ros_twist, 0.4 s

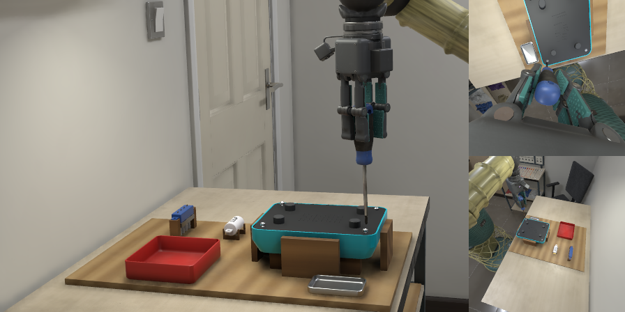R 506 114 1119, -1 1 -100, -58 -81 0, 31. Base. Camera 394 1362 1339, 25 -95 -20, -97 -25 -4

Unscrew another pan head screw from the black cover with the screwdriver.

twist: {linear: {x: 0.001, y: 0.001, z: 0.005}, angular: {x: -0.02, y: 0.01, z: -2.12}}
gripper: {position: 0.022}
cmd_vel: {linear: {x: 0.000, y: 0.000}, angular: {z: 0.000}}
